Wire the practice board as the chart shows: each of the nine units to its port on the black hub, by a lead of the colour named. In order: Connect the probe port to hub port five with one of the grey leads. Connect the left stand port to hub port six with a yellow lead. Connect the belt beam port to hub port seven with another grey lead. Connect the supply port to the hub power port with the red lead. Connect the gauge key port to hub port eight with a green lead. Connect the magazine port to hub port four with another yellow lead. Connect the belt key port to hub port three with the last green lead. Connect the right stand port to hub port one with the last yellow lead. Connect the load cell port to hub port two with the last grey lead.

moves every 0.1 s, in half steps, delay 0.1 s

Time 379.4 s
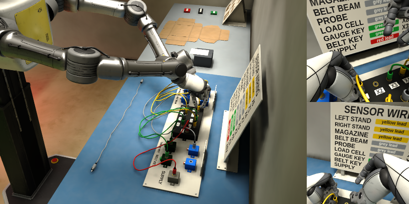C535 R549685534518587546594499465010t515532634i516570636m507547580r489543571e444618475 L556714553489590459403501526000t517461634i517438634m507452568r489453560e480633639

L496500501t500499500i500501500
L496498501t500501500i500499500
hold
Lt500500499i500499500
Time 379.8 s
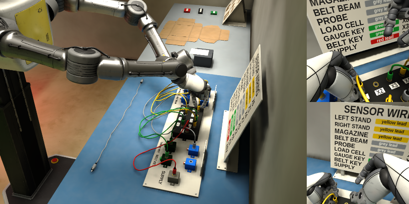C535 R549685534518587546594500465010t515532634i516570636m507547580r489543571e444618475 L556714553489590459403500526003t516463634i517437635m507452568r489453560e480632639

L494498500i500499500
Lt499503500i499496500
Lt499504500i499495500
Lt499503500i499497500
Lt500503500i500497500m500501505r500502505
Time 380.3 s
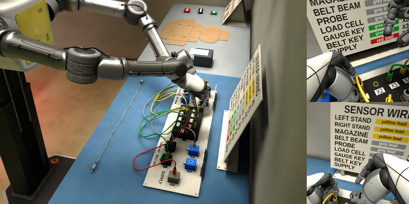C535 R549685534518587546594500465010t515532634i516570636m507547580r489543571e444618475 L556714553489591459403500526007t516466634i517433635m507452568r489453560e480632639

Lt500503500i500497500m500501504r500503507
Lm499501509r500503507
Lr500501506
Lr500501504
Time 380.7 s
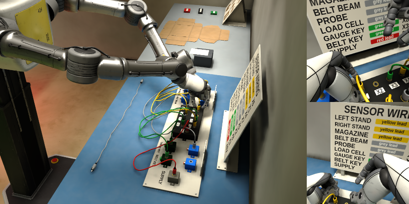C535 R549685534518587546594500465010t515532634i516570636m507547580r489543571e444618475 L556714553489591459404500526012t515469634i517429635m507453573r489456567e480632639

Lm500500502r500500503
Lm500500502
Lm500500502r500500501
Lm500500502
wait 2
R493486496 L497486505t500499501i500502501m500499501
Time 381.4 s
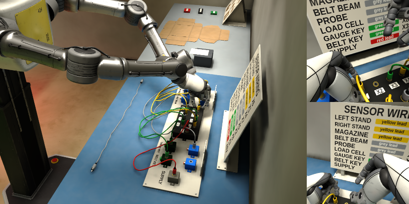C535 R549685534518587546594500465010t515532634i516570636m507547580r489543571e444618475 L556714553489591459404500526013t515470634i517429635m507454579r489457571e480632639

R491474488 L499470511t500497500i500502500m500499500
R488460480 L498450517t501488497i501511497m500499498r500500498
R484454479498500501500 L495438520502500499500t500498499i500503499m500500501r500500501e508442512
R477454477486498504500 L490426524514500496500t499502501i499498501m500500501r500500501e509426510
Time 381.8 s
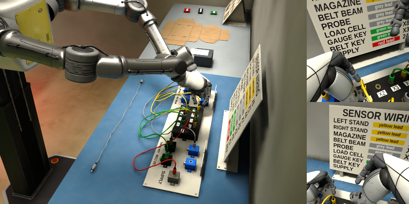C535 R548680531518587546594499465010t515532634i516570636m507547580r489543571e443615472 L556709555489591459403500526008t516466634i517432635m507453579r489457571e480628642

R468462475475498509500 L482426526524502496500t499506502r500500501
R458476474468498511500 L473438530531502494500
R449492474464498512500 L463456533533500493500
R442502470464498512500 L456472537535500492500
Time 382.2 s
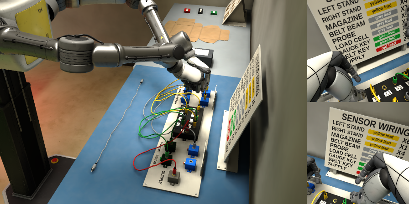C535 R542673526513594532594498466010t515532634i516570636m507547580r489543571e441604469 L554694561493596473404501526010t515468634i516430636m507453580r489457572e481612647

R435510468464498514500 L451480540535500492500
R426516464462498514500 L446486546535500491500
R419520460462498512500 L441492549535502492500e495464505
R412524460464496512500 L436498555535502492500e495468505
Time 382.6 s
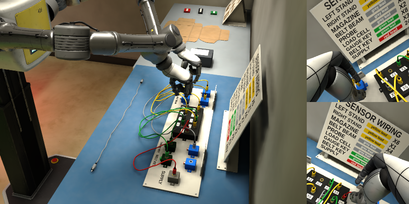C535 R528676518505600507595498468010t515532634i516570636m507547580r489543571e439595468 L544690571501600497403501526011t515468634i516430636m507453580r489457571e479603652

R409526456464498514500 L432500556535500492500e495474505
R409528454464498514500 L431504558533500493500e495480505
R407532455466498513500 L433508558531500494500e497488503
R407532455468498513500 L433512560531500494500e498492501
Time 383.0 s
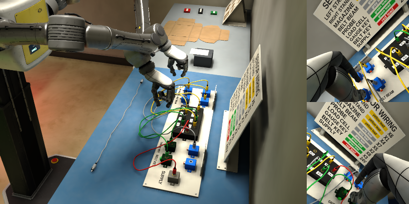C535 R509681507497598481595497470010t515532634i516570636m507547580r489543571e437588466 L531689585507597521404501527011t515468634i516430636m507453580r489457571e477596655

R409534454470500512500 L435514557530500496500
R409536454470500510500 L435518557530500496500
R409538456470498510500 L433522560528500495500
R409540456474498511500 L435526557526500495500e503516497
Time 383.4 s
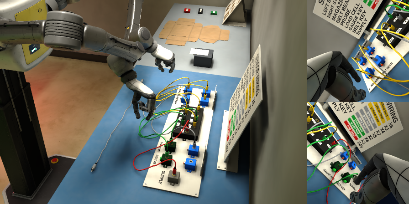C535 R489688497490591460596498472010t515532634i516570636m507547580r489543571e436586465 L517692598512590541404501527011t515468634i516430636m507453580r489457571e476595658

R409542456476500511500 L437530557526498495500e505526496
R411546456475500509500 L439536556524498496500e503550510
R411550456477500508500 L439542556522500496500e500558516
R414552457481500507500 L439546558517500495500e500552506
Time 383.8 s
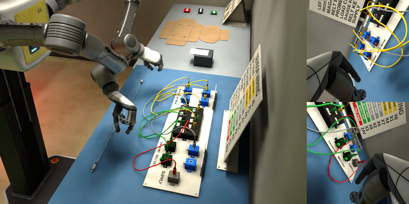C535 R470697487485582444596499473010t515532634i516570636m507547580r489543571e437590466 L504698611516581556404500527011t515468634i516430636m507453580r489457571e476601660

R416552459485498506500 L440550554515500496500
R423548461 L447546548e494552516
R432544465496500501500 L455542541e484556533
R447534473 L466534534e482548534
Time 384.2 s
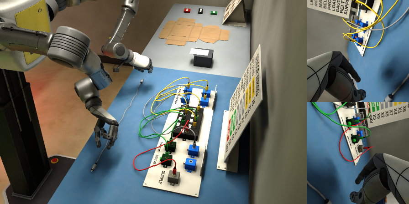C535 R452708477483575436597500474010t515532634i516570636m507547580r489543571e438600464 L492708623518575564404501527011t515468634i516430636m507453580r489457571e475612664

R462524481 L474524526e488532518
R479512491 L485512512
R493502496
hold
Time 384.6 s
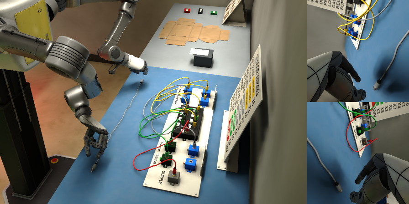C535 R444713473483575436597500474010t515532634i516570636m507547580r489543571e436606461 L487714629518575564404500527011t515468634i516430636m507453580r489457571e473619669

hold
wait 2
R498500501
R500500500 L499498498
R500500500
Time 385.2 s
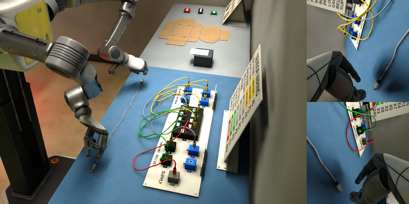C535 R444714473483574436597500474010t515532634i516570636m507547580r489543571e436606461 L487714629518575564404500527011t515468634i516430636m507453580r489457571e473619669

hold
L498498501
hold
R498508501494500502500i500499500 L498506499508500498500t500498500i500502500
R499522502483500505500t500506499i501493498m500500499r500500499 L497522497519500495500
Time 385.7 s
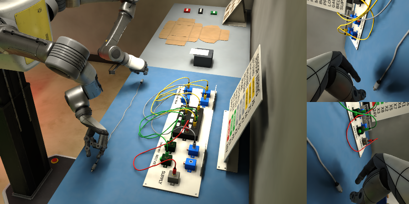C535 R445714473483574435597500474010t515532634i516570636m507547580r489543571e437606461 L487714629518574565404500527011t515468634i516430636m507453580r489457571e473619669

R499534504473500507500t500501500i500498500m500500501r500501500 L496534495527500493500
R500536506467500509500t500504499i500496499m499500500r500500499 L496536495533500491500
R497536505469500508500t500510497i501490497m500500498r500500498 L497536497531500492500e512556430
R497536503475500507500t500499500i500501500m500501500r500499500 L497534497525500493500
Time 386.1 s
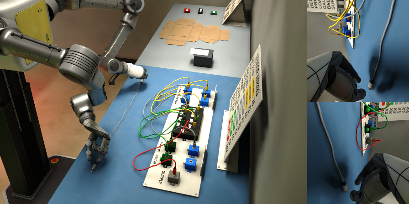C535 R445721473478558422596500474005t516535633i517566635m507547580r489544571e442617472 L487721629522558579404500527008t516466634i516432636m507453580r489457571e476629658

R496532501484500502500t499497501m500500501r500500501 L495530497515500496500
R498524501 L495524497
R498516501500498500500 L496516499
R498510501 L498508501
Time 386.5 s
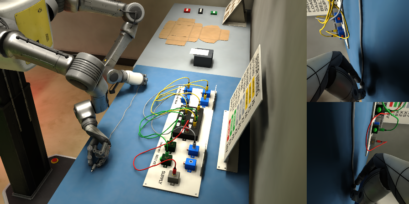C535 R444727473477550416596500474006t516534634i517567635m507547580r489543571e444627479 L487727629523550584404500527008t516466634i516432636m507453580r489457571e476638650

L500504500
R498502499
hold
Ri500501501
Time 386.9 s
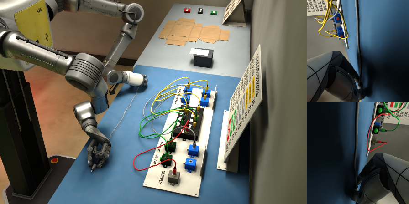C535 R444727473478550416597500474007t516534634i517567635m507547580r489544571e444628479 L487727629523550584404500527008t516467634i516432636m507453580r489457571e476639650

L498500499500500500500
Rt500499501
Ri500502501
Rt500503500i500497500 Lt501496500i501504500
Rt501506500i501495500 Lt501495500i501506500
Ri501494500
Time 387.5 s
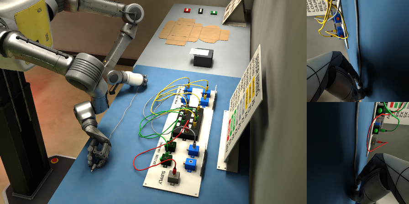C535 R445727474478550416597500474006t516534635i517566636m507547580r489544571e444628479 L487727629523550584404500527008t516466635i516433636m507453580r489457571e476639650

Rt501507500i501493500 Lt501494499i501508499
Rt501508499i501492499 Lt501493499i501509499
Rt501509499i501491499 Li501509499
Rt501506498i501493498 Lt500497499i501505498
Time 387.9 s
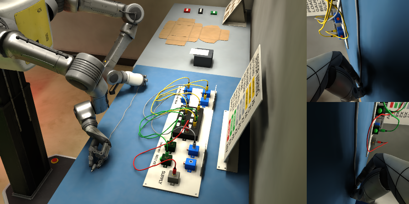C535 R445727474478550416597500474002t516536636i517563637m507547580r489544571e444628479 L487727628523550584404500527003t516463635i517436637m507453580r489457571e476639650

Rt501511496i502489496m500500498r500500499 L498502501t501493498i502509497m500500499r500500499
R497502497t502515495i503485494m500500496r500500497 Lt501489496i502513495m500500496r500500497
Rt502517495 Lt501487496i502515495
R496502499t502517495m500500497r500500497 Lt501487496m500500497r500500497
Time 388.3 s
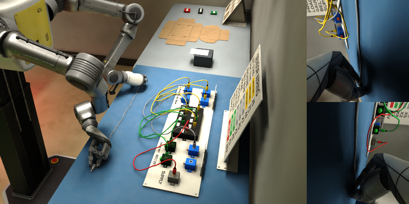C535 R445727473478550416597500474001t516536635i517560637m507547579r489544570e444628479 L487727628523549584404500527001t516462635i517437636m507453579r489457570e476639650

R496502499t502515495m500500497r500500497 Lt501488496i503515495m500500497r500500497
Rt502515496i503484495m500500497r500500497 Lt501488496m500500497r500500497
Rt501514496m500500497r500500497 Lt501488496m500500497r500500497
R496498499t501514496m500500497r500501497 L496496501t501488496m500500497r500499497
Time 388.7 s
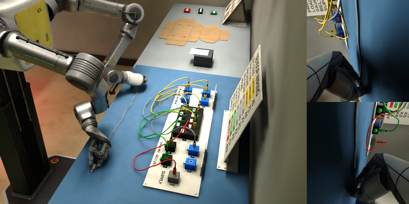C535 R445727473478550416597500474000t517539635i517562637m507547575r489544566e444628479 L487727628523549584404500527000t517462634i517438636m507453575r489457566e476639650

R498490499 L496488499t501488497m500500497r500499497
R498476501506500498500t502514495i502484494m500500497r500501497 L497474497494500502500t501488497m500500497r500499497
R499458504514500496500t502513496i501486495m500500497r500501497 L496458495486500504500t501491498i501511497m500500497r500499497e506454523
R498446509523500494500t501509497i500490496m500501497 L494446491477500506500t501494498i500507498m500499498r500499499e504438536
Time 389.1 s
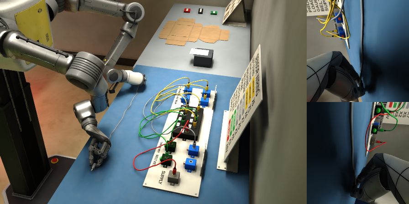C535 R445725473478551417597500474000t516538635i518562637m507547571r489545563e444625478 L487725628523551583404500527000t516462635i518438636m507452571r489456563e476637651

R500440515531502492500i501491497m500501499r500501500 L492438486469500508500t501493498m500499500e497432551
R499452513528502495500t502510497i502490497m500501501 L494450485475500507500t501491498i501509497m500500501
R500476506514500496500t502512497i502489497m500500501 L498476492488500503500t501490497i501510496
Rt501510497 Lt501491497i501509497m500500499
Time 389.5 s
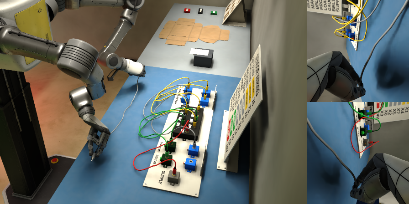C535 R445714477481567429597500474001t516538635i517562637m507548569r489546561e441610469 L486714625520567571404500527002t516463635i517438636m507452570r489455562e476624660

Rt502508498i501491497 L500500500t501493498i501507498m499500500r500500501
Rm500500501r500499501 Lm500500501
Rr500499502 Lr500500502
Rm500500502
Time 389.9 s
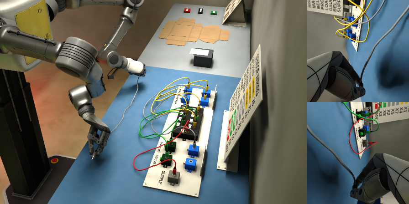C535 R445714477481568429597500474001t516538635i517562637m507548570r489546562e441609469 L486714625520568571404500527002t516463635i517438636m507452570r489455562e476623661

hold
R498500499 L496500501
hold
hold
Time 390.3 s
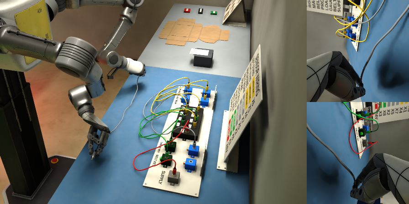C535 R445714477481568429597500474001t516538635i517562637m507548572r489545564e441609469 L486714625520568571404500527002t516463635i517438636m507452571r489455564e476624661

hold
R512480499502502499500 L510480485496500501500
R530460496505502496500 L525460468492500502500
R544444494509504494500 L533444456491502505500e507448494
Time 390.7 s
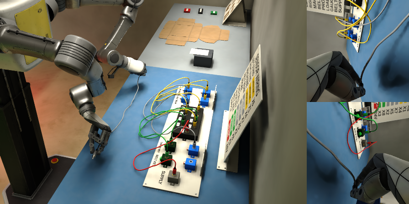C535 R448711477481569430596500473001t516538635i517562637m507548572r489545564e441607468 L488711623519569569404500527002t516463635i517438636m507452571r489455564e476622661

R554436492512506491500 L540434448487504506500e507438494
R559432490516508489500 L544428442483504507500e501434502
R562432491519510486500 L548430441480504510500e496438507
R564436491522510484500 L552434440476506511500t501492498m500500501e492444510
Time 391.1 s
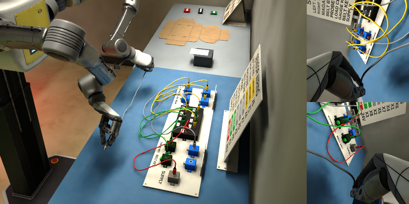C535 R460698475483577438595496468001t516538635i517562636m507548572r489545564e436593463 L497698611517577561404498529002t516463635i517438636m507452571r489455564e477610661

R568442490524512481500 L553440438472508512500t501491498i501509497e491450513
R568452490526514481500t502509497 L552452440468508513500t502490497i502510496m500500499r500500499e489466513
R568460490526512481500t502511497i501489497m500500499 L553460442468506513500t502489497i502512496m500500497r500499498e492476515
R565468488525512479500t503512497i502488496m500500498r500501499 L551468443468506513500t502488496i502512496r500499497e495486505
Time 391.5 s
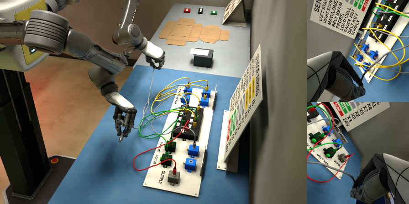C535 R475687474489589455590490458001t516538635i517562637m507548572r489545564e427583455 L509687597512589544406495535001t516462635i517438636m507452571r489454563e475599663

R565472488527512478500t503513497i502487496m500500497r500501498 L551472443468508513500t502487496i502513496
R563480489528512480500t503514496i503486495 L551478443468508513500t502487496m500500498
R563484489528514480500t503515495i502485495m500500498r500501498 L551482445468506513500i502514495
R563490489527514478500 L551488445466506513500t502488496
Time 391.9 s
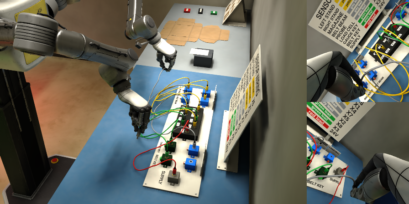C535 R491682472499597474584487447001t516538635i518562637m507548569r489546562e422582449 L520682583503597522409494541001t516462635i517438636m507452568r489454561e474596664

R565492488527514478500 L553492444466508513500e509512481
R564496491525512479500r500500499 L553496444468508513500
R564498491525512479500 L553498442468506511500
R564502491527514478500 L551502445468506513500
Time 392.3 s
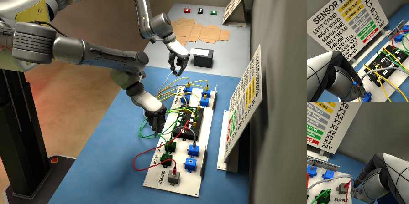C535 R506680471512599493576486436001t516538635i517562637m507548568r489547561e420587446 L531680569493600499412494547001t516462635i517439636m507452568r489454561e476598660

R562504491527514478500 L550506447468506513500
R560510492527512478500 L550512447468506513500
R560514492527512478500 L548516448468506513500
R556520491527514478500 L546520450470506512500
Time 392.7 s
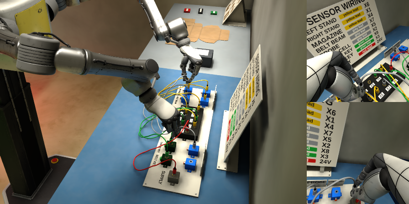C535 R521681469527596511567490426001t516538635i517562637m507548568r489547560e421594445 L542681556481595477415496553001t516462635i517439636m507452568r489454561e479604652

R552528494525514479500 L545530452470506512500
R546546496524512481500 L538546458472504510500
R539562498521510484500 L530564467477504508500
R525570499511506489500 L518576481487502506500
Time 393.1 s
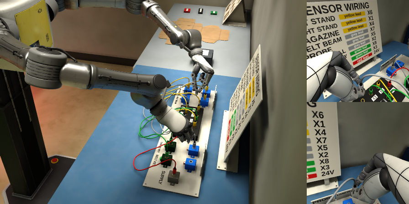C535 R534689468541588525558496419001t516538635i517562637m507548568r489547560e424605447 L552688545472586458418501557001t516462635i517439636m507452568r489454561e482619640

R509572502 L504576491
R499558504 L496558499
R495540505 L494538502
R495522505t502512496i502486495m500501499 L495520504t502489497i502511497m500499500r500500499e497516474
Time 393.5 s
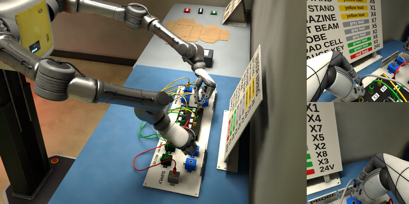C535 R537702467544585527557496418001t516538635i517562637m507548568r489547560e427616450 L554702542469584455419501558001t516462635i517439636m507452568r489454561e480634630

Rt502509498i501490497 Lt502492498i501507498
R496500501t502508498i501491497m500500501r500499502 Lt502493498i501506498m500500502r500501501
Rt502508498m500499503r500499503 Lm500501503r500501503
Rt502509498 Lm500501503
